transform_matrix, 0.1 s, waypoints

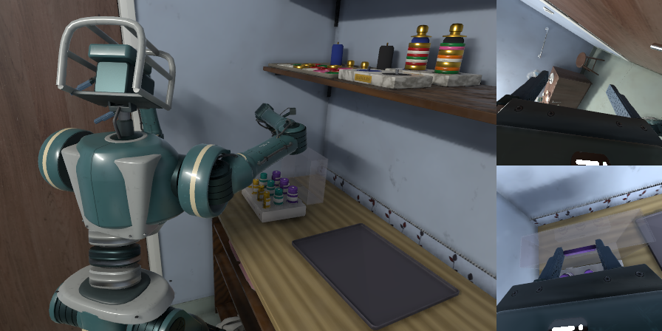R 669 -320 261, 43 -57 -70, -80 -60 0, 60. L 243 329 451, -49 75 -44, 45 -22 -87, 110. Base. Camera -609 -536 667, 88 30 -36, 32 -95 1
right matrix: 0.420 -0.799 0.432 0.669 -0.556 -0.602 -0.573 -0.320 0.718 0.001 -0.696 0.261; gripper: 0.060
left matrix: 0.747 0.452 -0.487 0.243 0.621 -0.215 0.753 0.329 0.235 -0.866 -0.442 0.451; gripper: 0.110
base: 0.000 0.000 0.000

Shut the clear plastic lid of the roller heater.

right matrix: 0.426 -0.797 0.428 0.648 -0.557 -0.604 -0.571 -0.293 0.713 0.005 -0.701 0.259; gripper: 0.054
left matrix: 0.747 0.452 -0.487 0.243 0.621 -0.215 0.753 0.330 0.235 -0.866 -0.442 0.451
